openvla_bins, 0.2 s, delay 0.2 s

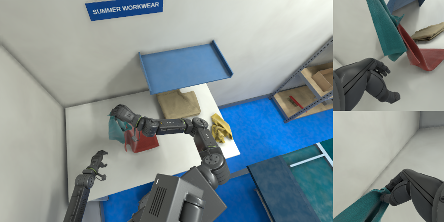R -264 13 852, -80 -9 60, -43 -61 -67, 1, tips 15 26 105, 18 40 105, 6 39 106, -11 38 102, -23 47 92. L -366 291 1043, 18 22 96, 7 97 -24, 53, tips 13 -7 104, 17 -72 105, 3 -72 105, -10 -73 102, -23 -74 92. Base. Camera 1214, 6 -47 -88

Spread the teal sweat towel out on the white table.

128 128 128 128 128 128 0 128 128 128 128 128 128 128 128 128 128 128 128 128 128 128 124 107 124 118 149 117 168 128 128 128 128 128 128 128 128 128 128 128 128 128 128 128 128 128 128
